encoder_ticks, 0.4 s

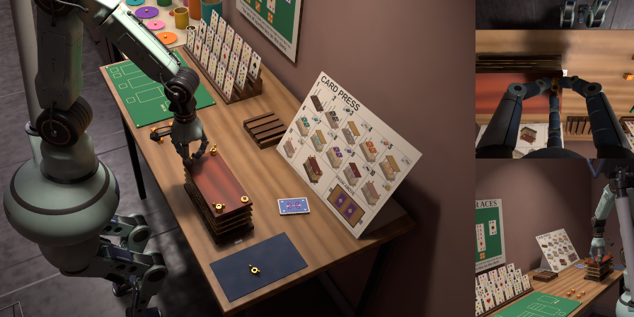R joints 36 -2 131 8 44 -101, 251 -185 142, 0 0 -100, 50 86 0, 20, tips 0 -15 147, 14 8 146, -20 11 147. Torso joints 228. Base. Camera -50 -1092 1079, 32 63 -71, 89 -45 0
2455,2024,3535,2144,2548,896,20,0,-15,147,14,8,146,-20,11,147,228,0,0,2048

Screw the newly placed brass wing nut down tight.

2457,2024,3535,2146,2548,1157,11,0,-9,145,9,5,144,-15,9,145,228,0,0,2048
